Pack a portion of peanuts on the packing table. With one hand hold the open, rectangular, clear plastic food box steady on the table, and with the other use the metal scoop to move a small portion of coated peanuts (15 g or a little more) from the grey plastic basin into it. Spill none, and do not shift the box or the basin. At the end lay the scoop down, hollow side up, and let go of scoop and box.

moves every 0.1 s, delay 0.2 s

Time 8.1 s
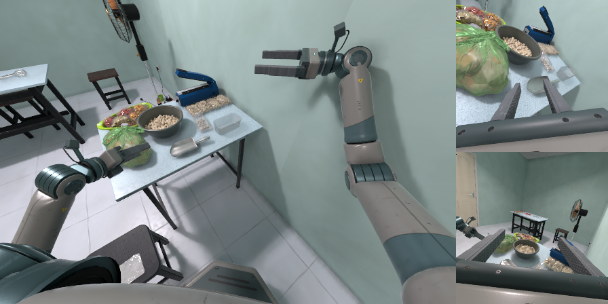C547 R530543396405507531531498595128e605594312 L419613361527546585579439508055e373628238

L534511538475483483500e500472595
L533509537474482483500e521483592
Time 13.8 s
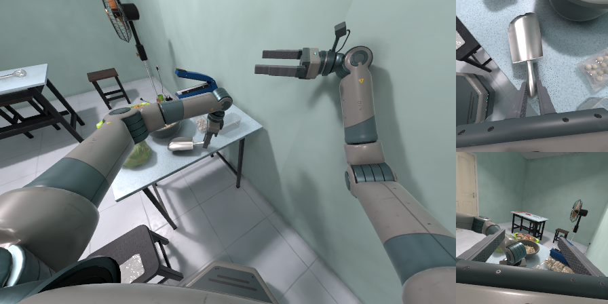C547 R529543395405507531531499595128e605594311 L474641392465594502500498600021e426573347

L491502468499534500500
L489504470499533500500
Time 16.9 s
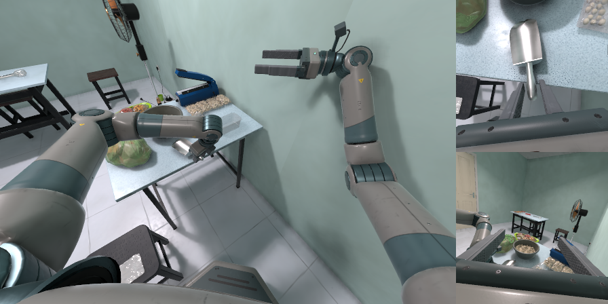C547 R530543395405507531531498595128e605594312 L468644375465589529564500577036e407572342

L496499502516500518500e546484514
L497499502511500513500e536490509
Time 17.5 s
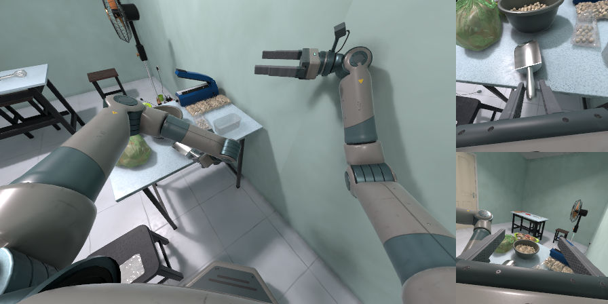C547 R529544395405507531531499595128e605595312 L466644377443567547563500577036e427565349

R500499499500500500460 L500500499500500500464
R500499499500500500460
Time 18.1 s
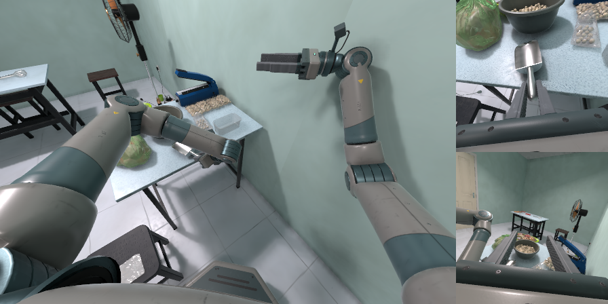C547 R530544395405507531531499595070e605595312 L466644377442567547563500578021e428565349

hold
L500496499e504492502
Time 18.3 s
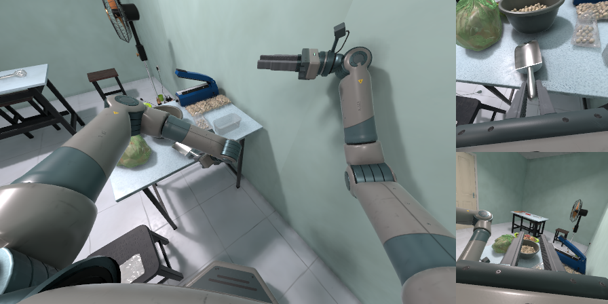C547 R529544395405507531531499595038e605595312 L466644376442567547563500578021e428565349

L500491498e505485503
L501482498e506476504
L501471498500501501500e503472503
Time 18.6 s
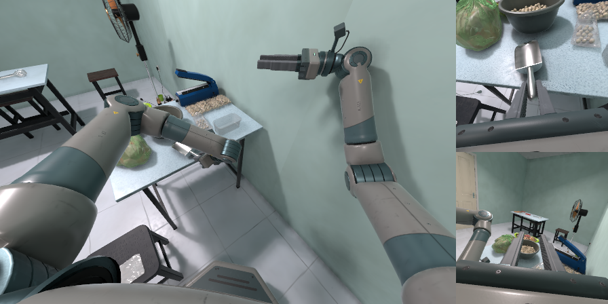C547 R529544395405507531531499595038e605594312 L466644376442567547563500578021e428564349

R500498498 L503459499e507456504
R500500499 L503449500e509444502
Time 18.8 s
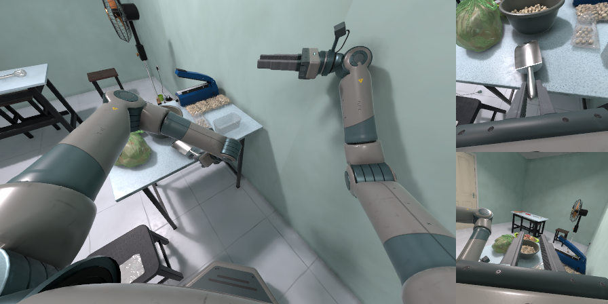C547 R529543395405507531531499595038e605594312 L466642376443567547563500577021e428560349

R498510505498503497500 L501445505499501501500e506437500
R496521512495506493500 L496445510498502502500e497445496
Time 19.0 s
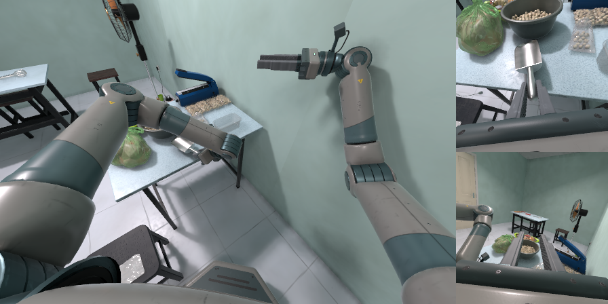C547 R529544395405507531531499595038e605594311 L467636376443567548564500577021e429555350

R493536521492510488500 L487454520497504503500e488459494
R491551528490513484500 L477466529496505504500e478472492
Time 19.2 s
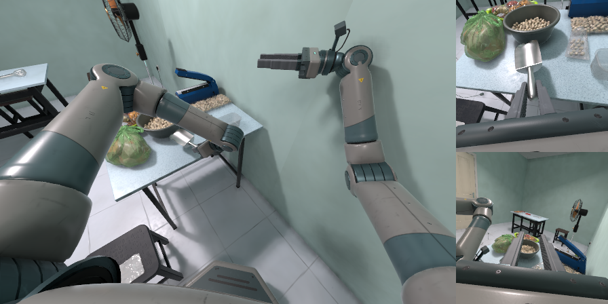C547 R529544396405508531531499595038e605594312 L467626377443567548564500577021e430543350

R492558534489516482500 L466477538494505505500e471480491
R494561535488518482500 L458484541492505505500e466486490
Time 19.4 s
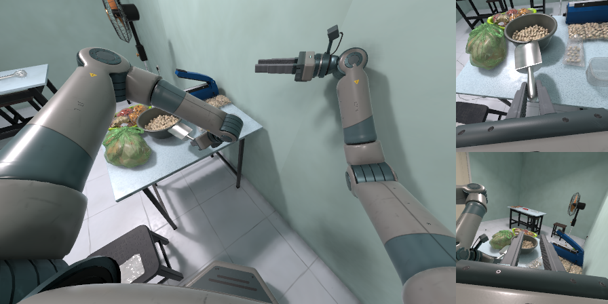C547 R528550399408515535536501593038e605594312 L466618380443567548566502575021e428535349

R497561534489519483500 L451488540490504504500e464490489
R498560533490519484500 L449489537489504503500
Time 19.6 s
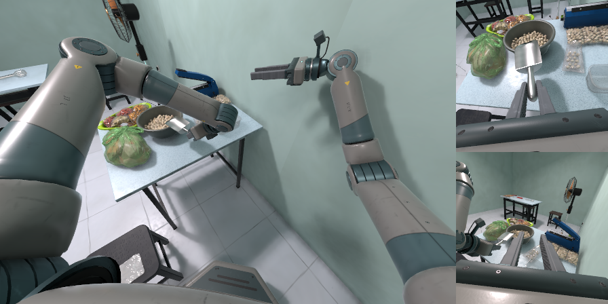C547 R527557403411523540542503591038e605593312 L463615384443567547567505574021e424531348

R497560532491518486500 L451489532489503502500e465500489
R496559532492517488500 L456491526491502501500
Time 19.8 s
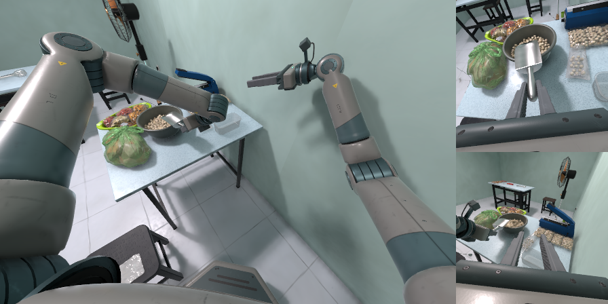C547 R526570411421538548554504584038e605592313 L453612393442569544570513571021e417529346

R496559532494515490500 L467492518494501501500
R495558532496513492500 L478495512496501501500
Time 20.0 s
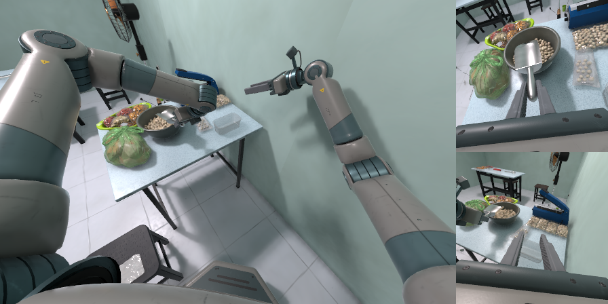C547 R526580417430547554563504578038e603592314 L445611399442571540571519568021e411528343

R496557532498511494500 L490496506
R496555531498509496500
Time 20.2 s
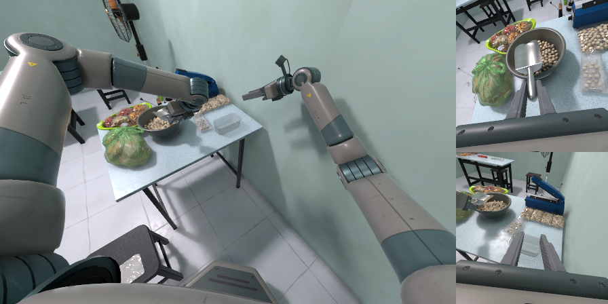C547 R525591422439554558570503572038e599593315 L438610403442573537571522567021e406528342

R498551529499508497500
R498544525499507498500
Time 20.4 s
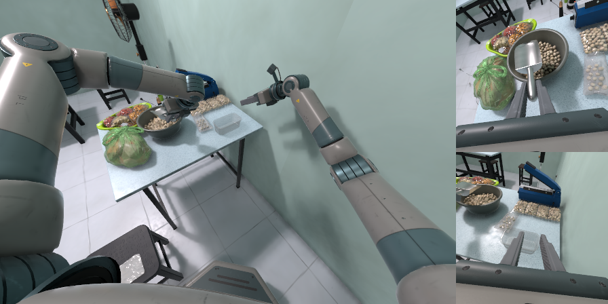C547 R524601428445557561574501567038e595594316 L436609404442573536571524566021e405528341

R499534519500506499500e475506504
R500525514500505499500
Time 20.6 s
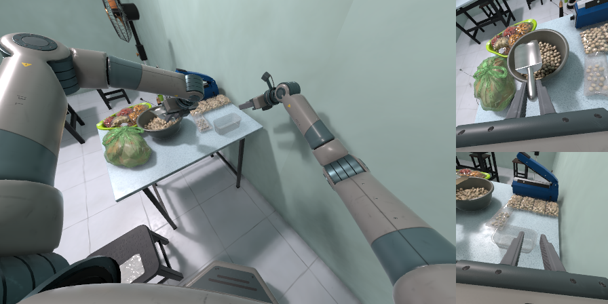C547 R523610434449559562577501563038e590595317 L435609404442573536572524566021e405528341

R500514507
R501506503
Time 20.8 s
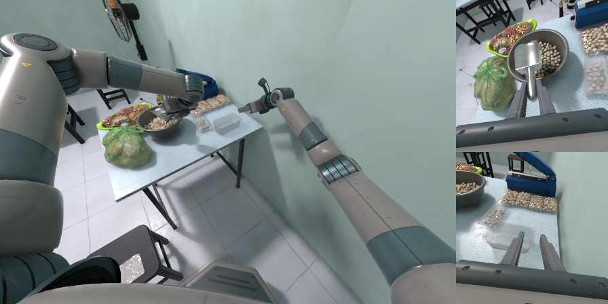C547 R523615437451560563579500561038e587596317 L435609404442573536571524566021e405528341

hold
hold
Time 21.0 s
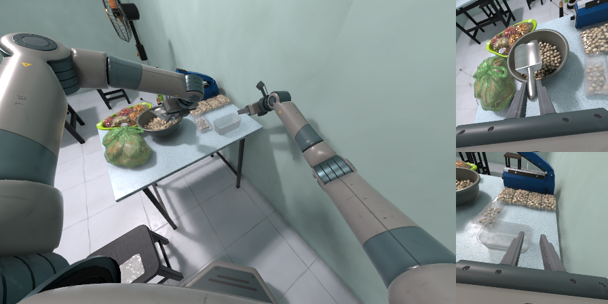C547 R523620440453560565581500559038e584597317 L435609404442573536571524566021e405528341

hold
hold
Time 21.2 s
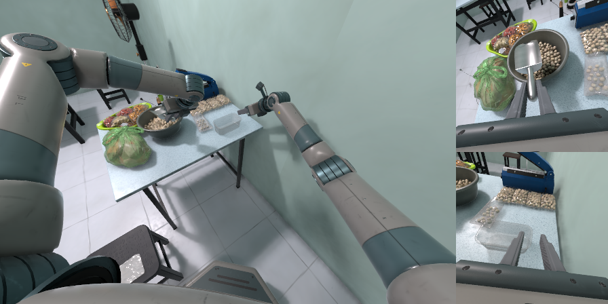C547 R523621440453560565581500558038e584597317 L435609404442573536571524566021e405528341

hold
R500497498
R501497497
R501497497
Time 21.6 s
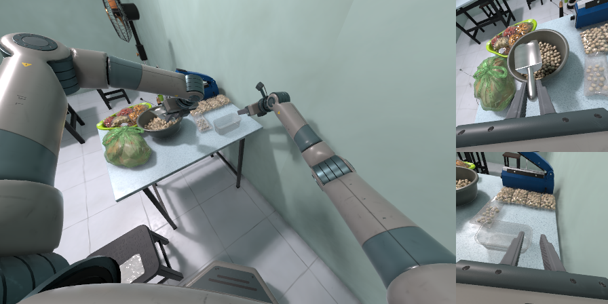C547 R523621440453560565581500558038e584597317 L435609404442573536571524566021e405528341

hold
hold
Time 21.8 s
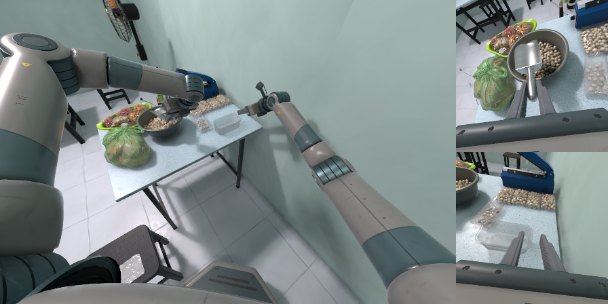C547 R523620440454560565581499558038e584597317 L435609404442573536571524566021e405528341

R500500500 L499497499498501502500
R499502501 L497497499495502503500
R497506504 L495496498490504506500
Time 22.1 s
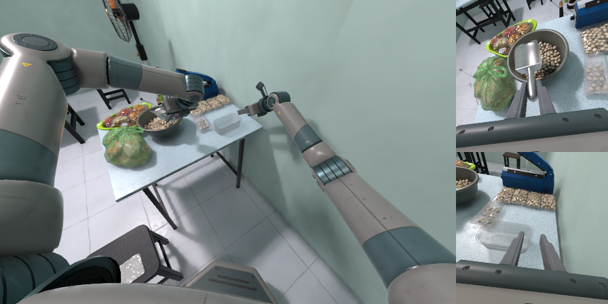C547 R523620439454560565581500558038e584597317 L435609404442573536571524566021e405528341

R495510506500501500500 L492496498485506508500
R493514509 L489495499481508511500
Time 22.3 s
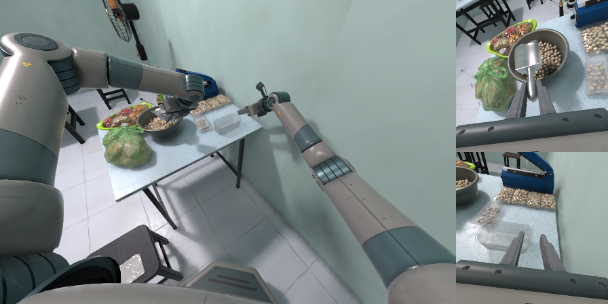C547 R523621440453560565581500558038e584597317 L435609405442573535572526564021e405528341

R493516510 L487494499477510513500
R493516510499501500500 L486493499475511514500
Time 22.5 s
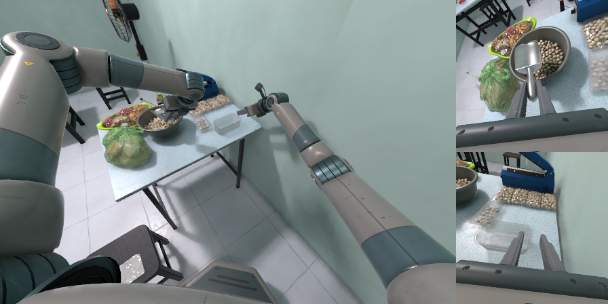C547 R522623441453560565581500558038e582597318 L434609404440573531572534560021e406528342

R494515509 L486492499474511515500
R495513508 L486492499474511515500
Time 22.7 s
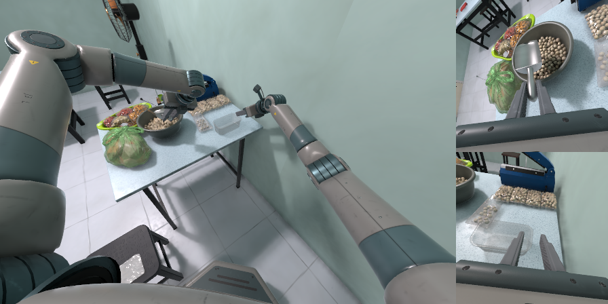C547 R521625442454560565582500558038e579596319 L432608404437573527573543553021e409527342

R495512506 L485493499474511515500
R497509505 L486492499475512515500
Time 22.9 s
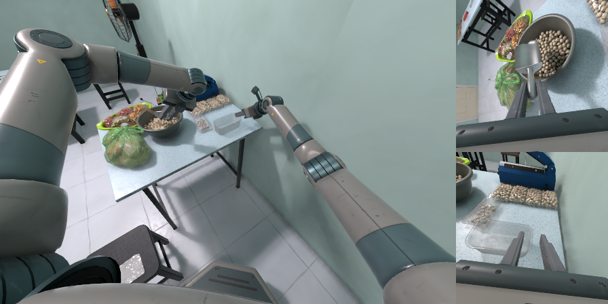C547 R520628445454561565582500558038e576595320 L429607404432571518571559537021e412527343

R497507503 L486493499475513515500
R498504502 L488493499476514515500
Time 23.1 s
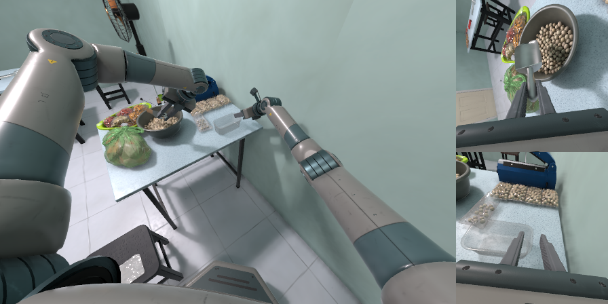C547 R519631446454561565582500557038e574594320 L426606404427567512567570523021e416528345

L488494499476514515500e524506507
L489494500476514516500e524506506
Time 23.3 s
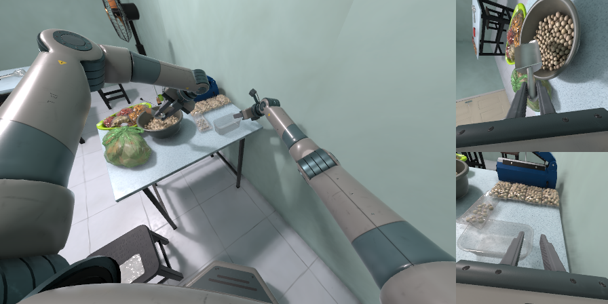C547 R518633447454561565582500557038e572593321 L423605404422562508562578506021e419528346

R500499498 L490495500476515516500e522505505
L491495500477515516500
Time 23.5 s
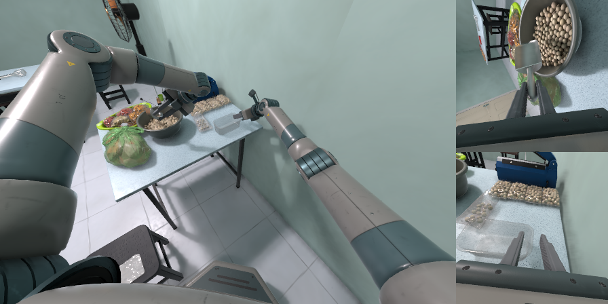C547 R518633448454561565582500557038e571593321 L421604405417556506555583490021e422529347

L491495500477515515500
L492495500479513514500
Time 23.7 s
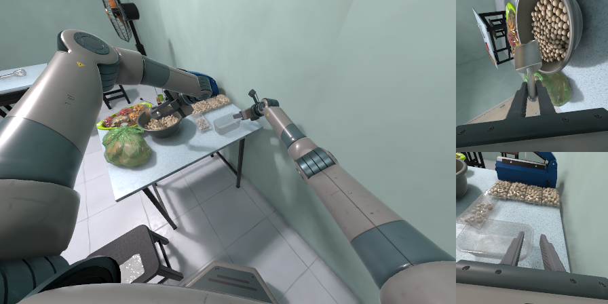C547 R517633448454561565582500557038e571593321 L419604405413548505545585473021e426529347

L493495500482512512500
L495496500487509509500
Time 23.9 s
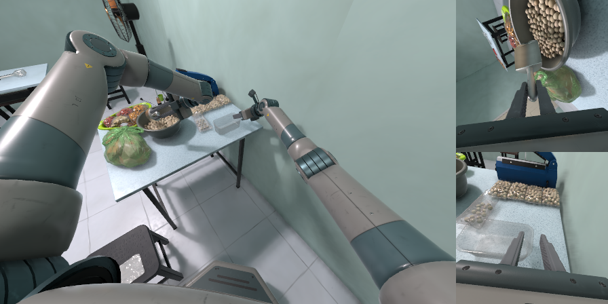C547 R517633448454561565582500557038e571593321 L418603405409541507535584458021e428529348

L497497500491506506500
hold
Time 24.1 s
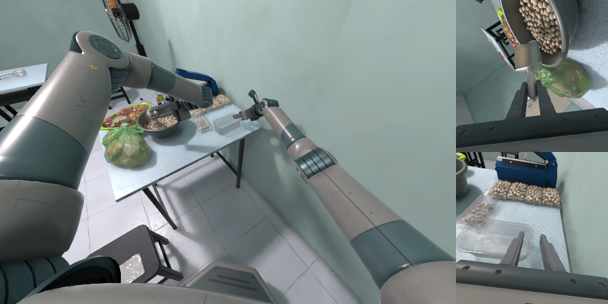C547 R517633448454561565582500557038e571593321 L416603405407535510525580446021e430530348

hold
hold
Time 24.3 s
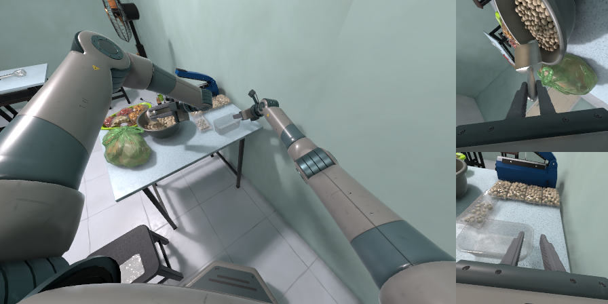C547 R517633448454561565582500557038e571593321 L415602406406532512519577440021e430530348

L500498498500500500500
hold
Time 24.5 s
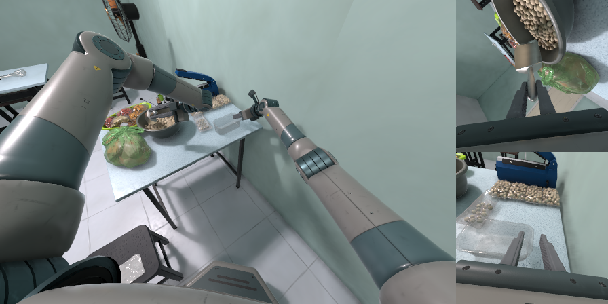C547 R517633448454561565582500557038e571593321 L415602406406532512518576438021e431530348

hold
hold
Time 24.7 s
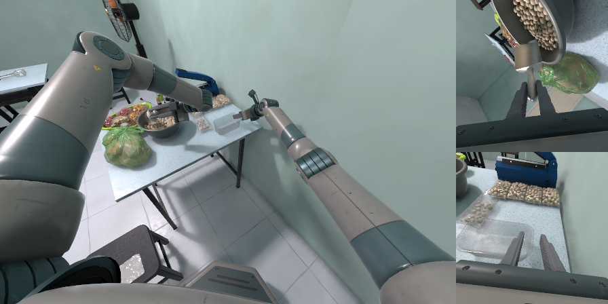C547 R517634448454561565582500557038e571593321 L415602406406532512518576438021e430530348

hold
hold
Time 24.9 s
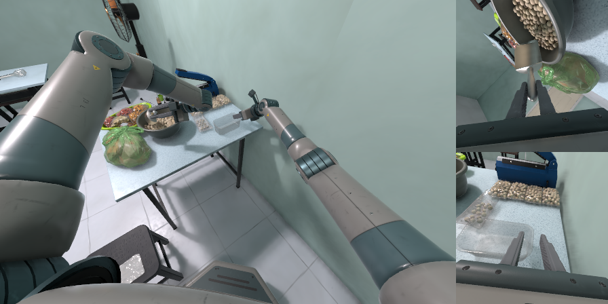C547 R517633448454561565582500557038e571593321 L415602405406532512518576438021e430530348

L501498498
hold
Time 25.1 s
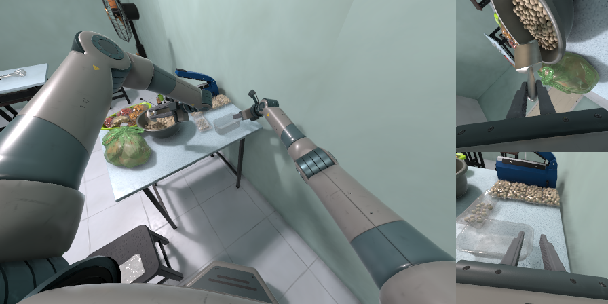C547 R517634448454561565582500557038e571593321 L415602405406532512518576438021e430530348

hold
L501498499
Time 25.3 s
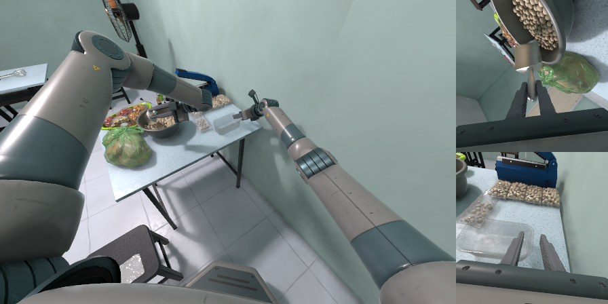C547 R517634448454561565582500557038e571593321 L415602405406532512518576438021e430530348

hold
hold
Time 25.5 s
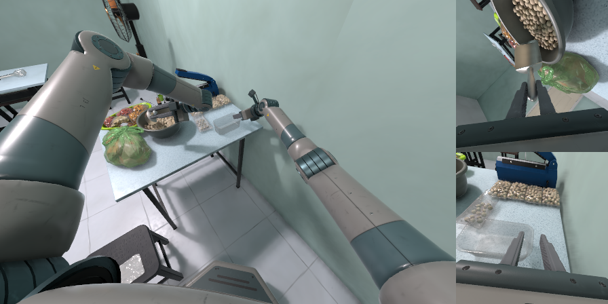C547 R517633448454561565582500557038e571593321 L415602405406532512518576438021e430530348

R501498498500500500469
hold
hold
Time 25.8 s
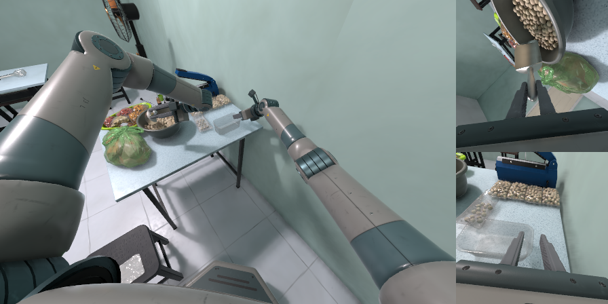C547 R517633448454561565582500557038e571593321 L415602405406532512518576438021e430530348

hold
L500499499499501501500
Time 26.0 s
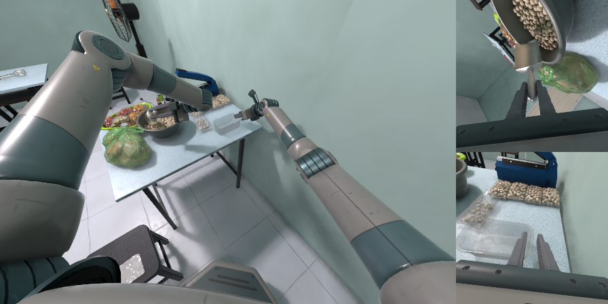C547 R517633448454561565582500557009e571593321 L415602405406532512518576438021e430530348

L499502500497502502500
L500506501496503502500
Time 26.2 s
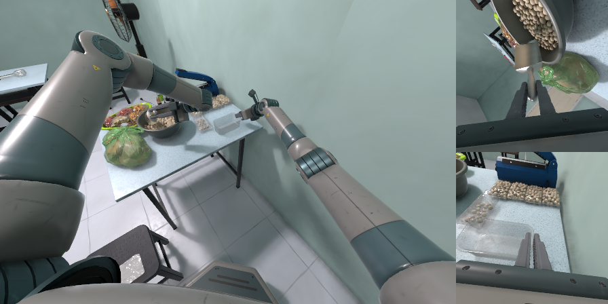C547 R517633448454561565582500557007e571593321 L415602405406532512518576438021e430530348

R500498498501500500500 L502509502496502502500
L505511504498500499500
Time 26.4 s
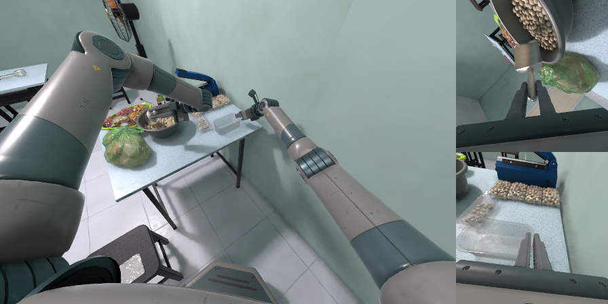C547 R517633448454561565582500557007e571593321 L415603406406531512517576437021e430530348

L509512505502496496500
R501499499 L513512506506493492500
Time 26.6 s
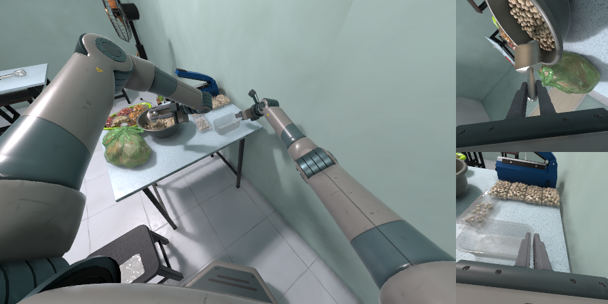C547 R517633448454561565582500557007e571593321 L415604406406531513515574434021e431531349

L515511507509490489500
L515510508511489487500
